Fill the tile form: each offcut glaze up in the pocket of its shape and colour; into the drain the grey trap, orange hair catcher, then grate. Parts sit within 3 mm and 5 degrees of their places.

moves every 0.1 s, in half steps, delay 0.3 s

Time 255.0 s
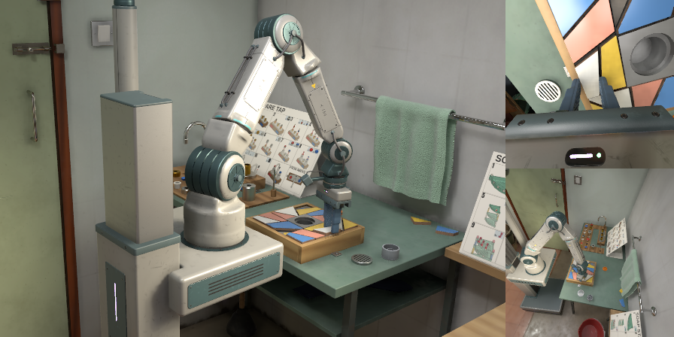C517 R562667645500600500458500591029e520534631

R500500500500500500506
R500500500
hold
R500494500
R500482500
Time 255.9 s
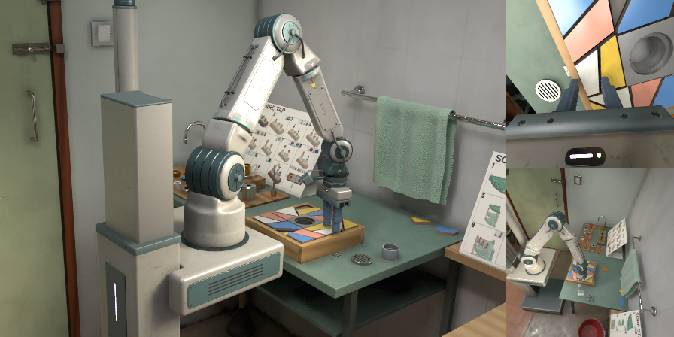C517 R563665646500600500458500591035e519532629

R622492532512474481500
R628496535513472480500
R628502535515472481500
R628508535516474482500e578542474
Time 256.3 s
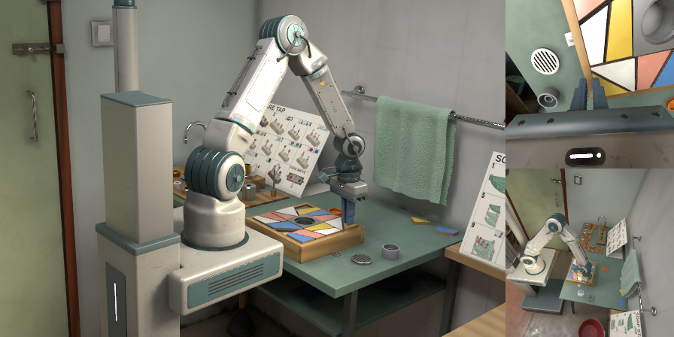C517 R578663650508600505448500586000e524535628

R626514534516474482500
R625518535516474482500
R625522535518474484500
R625524535520474483500
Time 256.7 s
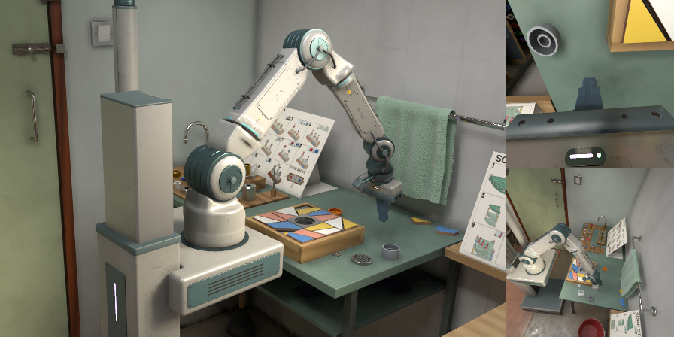C517 R605663658519597518432500574000e539542624

R621526534521474486500
R613526533519476488500
R594524539514482491500
R563522552508492494500
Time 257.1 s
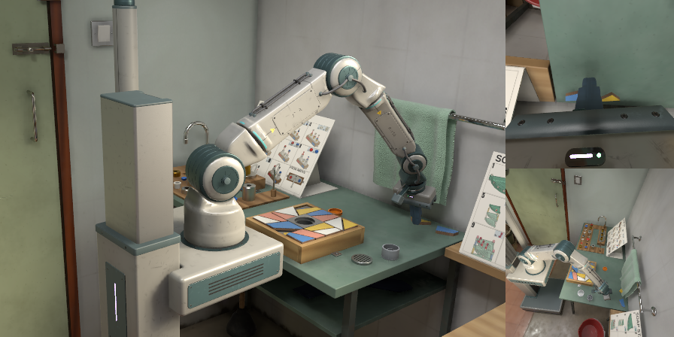C517 R631668666525591533419500559000e558557616

R535518556
R519514544
R513508525
hold
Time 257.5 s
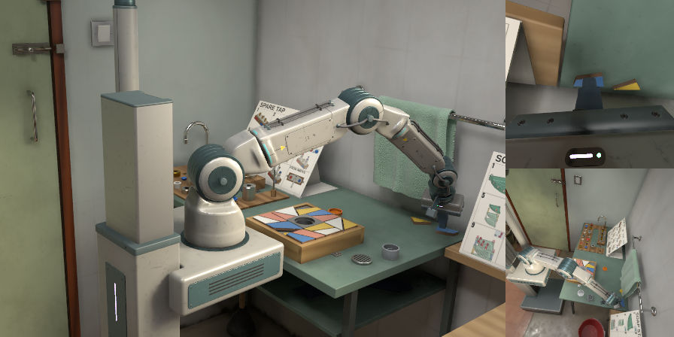C517 R652673676525585545412500548000e570580615

R500500503
hold
hold
R505508507
